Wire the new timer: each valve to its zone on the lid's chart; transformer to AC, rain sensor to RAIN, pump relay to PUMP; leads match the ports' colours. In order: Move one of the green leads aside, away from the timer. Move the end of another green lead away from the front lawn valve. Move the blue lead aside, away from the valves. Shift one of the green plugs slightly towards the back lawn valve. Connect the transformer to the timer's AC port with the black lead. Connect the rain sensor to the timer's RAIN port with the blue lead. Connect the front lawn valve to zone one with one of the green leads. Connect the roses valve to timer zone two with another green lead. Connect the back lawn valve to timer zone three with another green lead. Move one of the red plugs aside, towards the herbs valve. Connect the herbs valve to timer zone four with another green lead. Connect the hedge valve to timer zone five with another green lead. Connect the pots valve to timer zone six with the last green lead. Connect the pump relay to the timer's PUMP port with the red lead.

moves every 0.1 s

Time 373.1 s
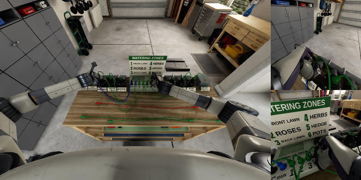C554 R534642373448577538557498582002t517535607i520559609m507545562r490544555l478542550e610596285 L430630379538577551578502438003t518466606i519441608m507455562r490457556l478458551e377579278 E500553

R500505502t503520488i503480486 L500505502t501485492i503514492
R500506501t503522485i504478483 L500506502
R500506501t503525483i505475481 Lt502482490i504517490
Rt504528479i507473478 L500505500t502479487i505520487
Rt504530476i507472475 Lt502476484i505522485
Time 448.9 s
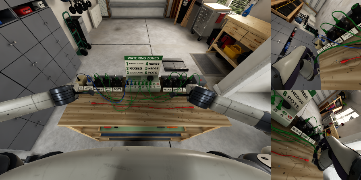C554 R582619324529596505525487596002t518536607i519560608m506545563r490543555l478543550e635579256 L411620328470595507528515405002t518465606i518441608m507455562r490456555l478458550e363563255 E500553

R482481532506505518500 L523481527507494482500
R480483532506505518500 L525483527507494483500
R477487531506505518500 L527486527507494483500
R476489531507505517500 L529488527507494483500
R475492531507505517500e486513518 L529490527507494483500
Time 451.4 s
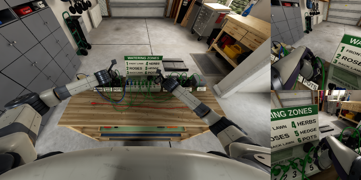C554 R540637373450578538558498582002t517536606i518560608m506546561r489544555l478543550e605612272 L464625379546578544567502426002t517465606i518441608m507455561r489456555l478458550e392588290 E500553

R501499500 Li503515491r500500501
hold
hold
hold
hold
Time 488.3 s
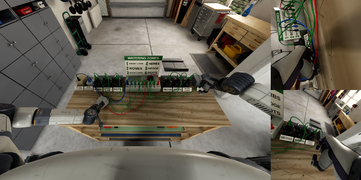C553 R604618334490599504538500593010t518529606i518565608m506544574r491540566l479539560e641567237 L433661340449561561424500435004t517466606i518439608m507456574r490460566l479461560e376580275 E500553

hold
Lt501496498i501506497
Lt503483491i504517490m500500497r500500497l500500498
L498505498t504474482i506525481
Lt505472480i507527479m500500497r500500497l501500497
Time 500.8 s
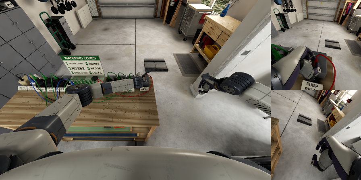C553 R604618334490599504538500593010t518529606i518565608m506544574r491540566l479539560e642567237 L521645384555577531547503412001t521464607i518441608m507456565r490459557l478459552e435593309 E500553

L500503500498500501500t496506501i499496499m500501508r500501508
L500500500495500507500t497506501i499495500m499500506
L501495501492500513500t498504499r500501503
L501492501491500517500t500500498i500499500r500500502
L502491501490500518500t500499499i500501500
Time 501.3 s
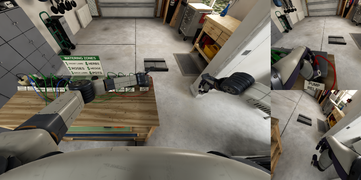C554 R604618334490599504538500593010t518529606i518565608m506544574r491540566l479539560e642567237 L521644384545586525547501412009t517470607i518436608m506457574r490460565l479461560e440588311 E500553

L502490501490500518500t501499500r500500501
L502490502490500518500
L502490501490500518500
L502489501491500517500
L501493500494500510500e521487502
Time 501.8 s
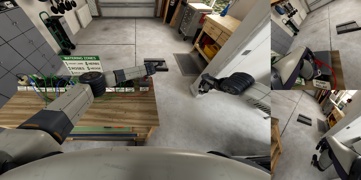C554 R604618334490599504538500593010t518529606i518565608m506544574r491540566l479539560e642567237 L521640383516598509547500412008t518469606i518436608m506457574r490460566l479461560e456579314 E500553

L500497500
hold
L500500501500500500500
L500500501
hold
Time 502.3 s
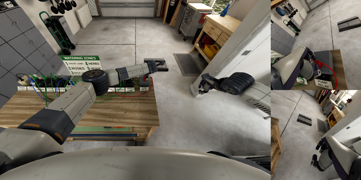C554 R604618334490599504538500593010t518529606i518565608m506544574r491540566l479539560e642567237 L521639384510599505547500412008t518469607i518436608m506457574r490460566l479461560e458577314 E500553

hold
L501500500
L502500501500499501500t500496500i501505500
hold
Li501505500
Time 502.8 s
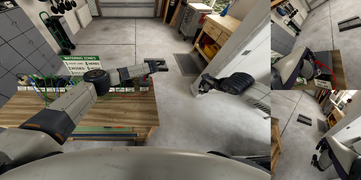C554 R604618334490599504538500593010t518529606i518565608m506544574r491540566l479539560e642567237 L522639384509599505547500412003t518467607i519440608m506457574r490460566l479461560e460577314 E500553

Lt500498500i500503500
Lt500498500i500502500
Lt500498500
Lt500500499i500502499
Lt500494496i501508496m500500498r500500498l500499498
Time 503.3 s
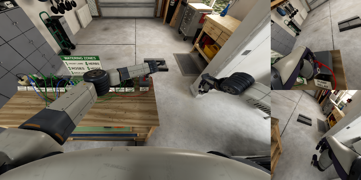C554 R604618334490599504538500593010t518529606i518565608m506544574r491540566l479539560e642567237 L521639384509599505547500412000t518464606i519443608m506457574r490460566l479461560e460577314 E500553

Lt500499499i500503499m500499500r500500499l500500499
L499501499t501493497i501506497m500499498r500500498l500500498
L497501498t500501501i500499501m500499501r500500501l500500501
L497504499t500499500i500502500m500500499r500500499l501500500
L498508500t500499500m500500497r500500497l501499497
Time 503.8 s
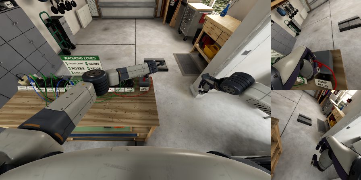C554 R604618334490599504538500593010t518529606i518565608m506544574r491540566l479539560e642567237 L521639384509599505547500412000t518461605i519446606m506456573r490460565l479461559e458577314 E500553

L500512500500500500500t500499500r500500497l501500497
L500517500t500502502i500499501m500500497r500500497
L499520500m500500499r500499500
L498523500t500500502i500501501r500499500
L498523500t500497501i500503501m500500499r500499499l500499499
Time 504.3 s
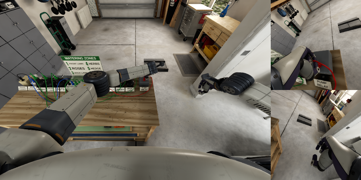C553 R604618335490599505538499593010t518529606i518565608m506544574r491540566l479539560e642567238 L521640385509599507547502412000t518461602i520447604m506456569r490459562l479461556e459579315 E500553

Lt500493500i501507500m500500498r500499498
Lt501489498i502511497m500500497r500500497l500499498
Lt501488497i502512497m500500497r500500497l500500498
Lm500500497l500499498
Lt501489498i502511498r499499498l500499498
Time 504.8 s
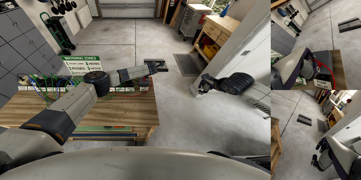C553 R604618335490599505538499593010t518529606i518565608m506544574r491540566l479539560e642567238 L521640385509599507547502412000t518461601i520447603m506456565r490459558l478459553e459579315 E500553

Lm500499498r499499498
L498520500
L498517500
L499515500t501490498i502509498r500499499l500500499
L499512500t501490498m500500499
L499510500t500491498i501508498
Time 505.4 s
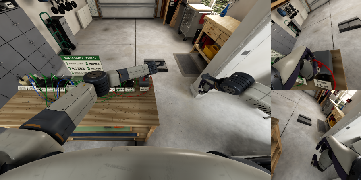C553 R604618335490599504538500593010t518529606i518565608m506544574r491540566l479539560e642567238 L521640384509599506547501412000t518461602i520448604m506455563r490457556l478458551e459578315 E500553

L499507500t500492499i501507499
L499505500t500494499i500505499m500500501r500500501l500500501
L499503500t499501502i498498501m500501505r500500503
Lt499508503i498490502m500501509r500502509l501502505
L499503500t499510504i498488502m500501506l501502507
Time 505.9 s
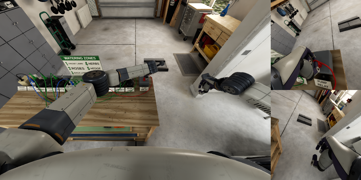C554 R604618334490599504538500593010t518529606i518565608m506544574r491540566l479539560e641567237 L521639384509599506547501412000t518461604i519446606m506457567r490458560l478459553e458578314 E500553

Lt499512504i498488502m500500503
L500502499t499511504i499495501m500500502r500500502l500501504
L501500500t500505501i500499500r500500501l500500502
L501497500t500500499m500500504
L501497500t500498499
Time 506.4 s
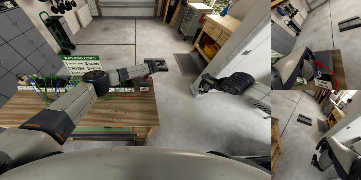C554 R604618334490599504538500593010t518529606i518565608m506544574r491540566l479539560e642567237 L521639383509599505547500412012t517473607i518435608m506457572r490459566l478461560e459578314 E500553

Lt500498499
hold
hold
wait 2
L501500500
L502500500500501499500t500496500i500505500
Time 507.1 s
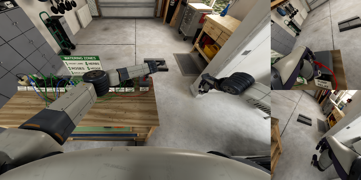C554 R604618334490599504538500593010t518529606i518565608m506544574r491540566l479539560e642567237 L521638384509599505547500412010t517471606i518435608m506457574r490459566l478461560e459578314 E500553

hold
Li500505500
Lt500498500i500505500
Lt500498500
Lt500498500i500503500
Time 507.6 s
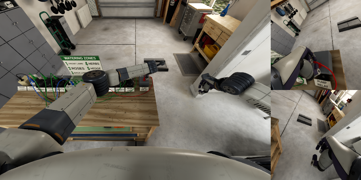C554 R604618334490599504538500593010t518529606i518565608m506544574r491540566l479539560e642567237 L521638384510599505547500411001t517466606i518443608m506457574r490459566l478461560e458578314 E500553

Lt500497500
Lt501500500
Lt501497498i501505497m500500499r500500499l501500499
Lt500498500i500500499m500499500r500501500l501500500
Lt500496498i501504498m500500499r500500499l501500499
L499501500t500500501i500498501m500500501r500500501l500500501
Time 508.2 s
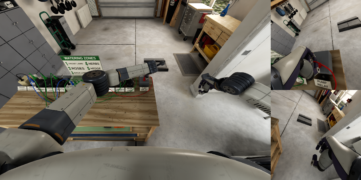C554 R604618334490599504538500593010t518529606i518565608m506544574r491540566l479539560e642567237 L521639384510599505547500411000t518462606i519445607m506456574r490460565l479461559e458578314 E500553

L497502499t500500501
L497505499
L498507499t499501501
L500510500e502501499
L500512501
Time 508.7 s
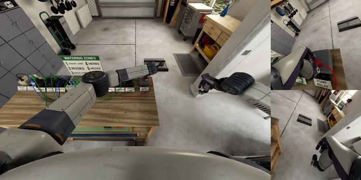C554 R604618334490599504538500593010t518529606i518565608m506544574r491540566l479539560e642567237 L521641383510599505546500411000t517463606i519444608m506457575r490459566l479461560e458579314 E500553

L500513500
L499516500t500501501
L499516501t501497500i500504499m500500498r500500499l500500498
Lt501492498i501509497m500500497r500500497
Lt502486494i502514494m500500497l501500497
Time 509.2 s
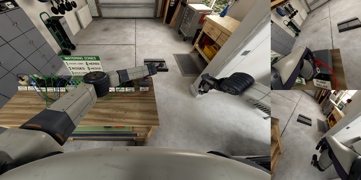C553 R604618335490599505538499593010t518529606i518565608m506544574r491540566l479539560e642567238 L521642384510599506546501411000t517463604i519443606m507456572r490459564l478461558e459579315 E500553

Lt503482491i503517491m500500497r500500497
Li503517491m500500497r500500497l501499497
L500510501m500500497r500500497
L499504501m500500497r500500497l500500498
L499499501t503483492m500500497r500500497l500500498
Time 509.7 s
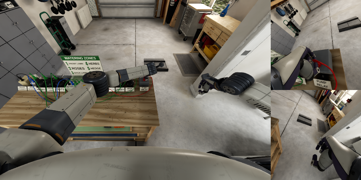C553 R604618335490599504538500593010t518529606i518565608m506544574r491540566l479539560e642567237 L521641384510599506546501411000t517462604i519444607m507456568r490460561l479460555e458579314 E500553

L499495500t503484492i503515491m500500497l500500498
L500495500t502485492i502513492m500500497r500499497l500499498
L500495500t502488494i502511494m500500497l500499498
L501499500500500500500t501493496i501507496m500500497r500499498l500499498
L501502500t501495497i501506497m500499498r500499498
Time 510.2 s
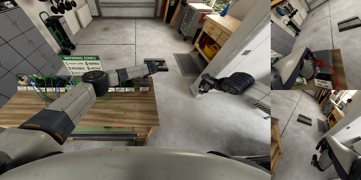C554 R604618334490599504538500593010t518529606i518565608m506544574r491540566l479539560e642567237 L521640383509599505547500412000t517462606i519444608m507456563r490459557l478459551e458578314 E500553

L501505500t501496498l500499499
L500506500t501497499i501504499m500499501r499499500
L500506500i500503499m500500502r499499502l501500501
Lt500498499m500500503r500500503l501501503
Li500502499m500501504r500501503
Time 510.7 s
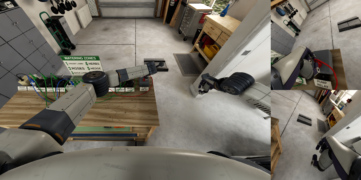C553 R604618334490599504538500593010t518529606i518565608m506544574r491540566l479539560e642567237 L521641384510599505547500412000t517462606i519444608m507456565r490458558l479459553e458579314 E500553

Lt500498500m500501504r500501503l500501503
Lm500500504r500501503l500501503
L500502500m500500503
L500500500r500500502
L500499500
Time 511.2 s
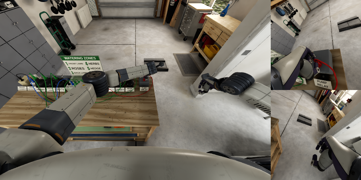C554 R604618334490599504538500593010t518529606i518565608m506544574r491540566l479539560e642567237 L521641383510599505547500412000t517462606i519444608m507456570r490459562l478460556e458579314 E500553

L500497500t500499500m500500501r500500501l501500501
L500497500t500501500i500499500m500500502r500500501
L499496499t500505500i499495500r500500502l500500502
L495496497t500508500i499492500m500500502r500500502
L489494494m500500502r500500502l500500502
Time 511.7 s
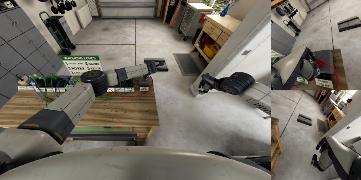C554 R604618334490599504538500593010t518529606i518565608m506544574r491540566l479539560e641567237 L519639382510599505547500411006t517468606i518438608m507457572r490459564l478460558e456578314 E500553

L485490493i499496500m500500502e478493504
L484484492i500498500r500501501
L486478493r500501501l501501501
L489476492
L489480482
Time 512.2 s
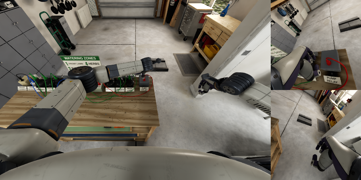C554 R604618334490599504538500593010t518529606i518565608m506544574r491540566l479539560e642567237 L512629378510599505547500412009t517470607i518435608m507457574r490460566l479461560e446574316 E500553

L485487470
L479491461e465498498
L472492458499501500500e460497496
L468492459499502500500e457497493
L465494461e456499490
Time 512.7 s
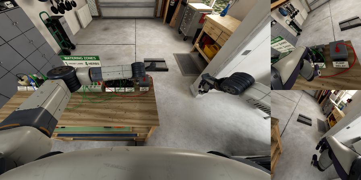C554 R604618334490599504538500593010t518529606i518565608m506544574r491540566l479539560e642567237 L500624359510599505545500411009t517470607i518435608m507457574r490460566l479461560e427573315 E500553

L462496464500502501500e456500487
L459497467e455500484
L457497469499502500500e454496481
L455498470
L454499472499502500500
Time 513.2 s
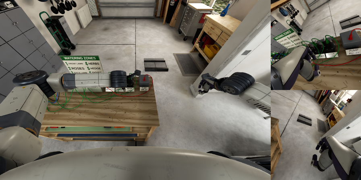C554 R604618334490599504538500593010t518529606i518565608m506544574r491540566l479539560e642567237 L480622344510599505543500410009t517470607i518435608m507457574r490460566l479461560e404572306 E500553

L454500474
L453500476499502501500e455491466
L453500477e455489462
L452500478500502500500e455487455
L451501479
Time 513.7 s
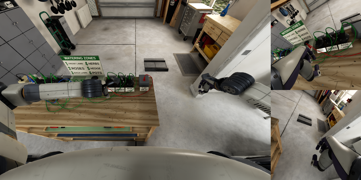C554 R604618334490599504538500593010t518529606i518565608m506544574r491540566l479539560e642567237 L456622331510599504540500408009t517470607i518435608m507457574r490460566l479461560e380568287 E500553

L450501480500501500500
L452502481500502500500
L456502484
L460502486
L467501489
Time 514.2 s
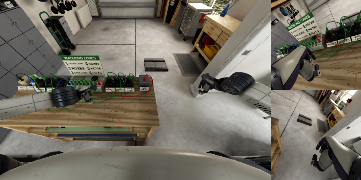C554 R604618334490599504538500593010t518529606i518565608m506544574r491540566l479539560e642567237 L431623321510599504538500408009t517470607i518435608m507457574r490460566l479461560e364561258 E500553

L474501492500501500500
L485501496
hold
hold
hold
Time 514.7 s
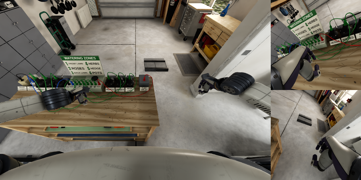C554 R604618334490599504538500593010t518529606i518565608m506544574r491540566l479539560e642567237 L426623320510599504537500407009t517470607i518435608m507457574r490460566l479461560e362558249 E500553

hold
E503499
E519497
E548491
E578486
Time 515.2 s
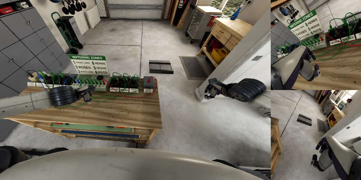C552 R614619323491599505547500588010t518529606i518565608m506544574r491540566l479539560e642567222 L435624327511599503527500404009t517470607i518435608m507457574r490460566l479461560e364559263 E506552

E596483
E592484
E568488
hold
hold
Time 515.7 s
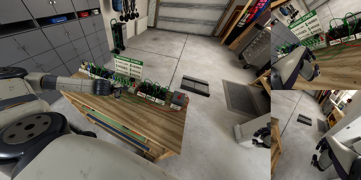C549 R641620274493599508576500565010t518529606i518565608m506544574r491540566l479539560e629569170 L476625344511599499490500401009t517470607i518435608m507457574r490460566l479461560e387560310 E527548

hold
hold
hold
hold
hold
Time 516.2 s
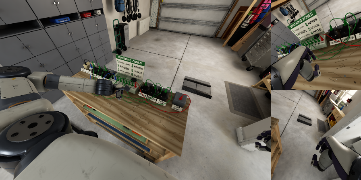C548 R642620272493599508577500564010t518529606i518565608m506544574r491540566l479539560e629569169 L478625344511599499489500401009t517470607i518435608m507457574r490460566l479461560e388560312 E528548

hold
hold
hold
hold
hold
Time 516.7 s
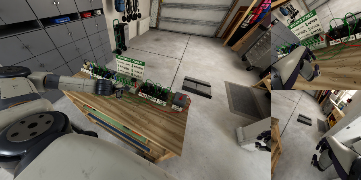C548 R642620272493599508577500564010t518529606i518565608m506544574r491540566l479539560e629569169 L478625344511599499489500401009t517470607i518435608m507457574r490460566l479461560e388560312 E528548

done
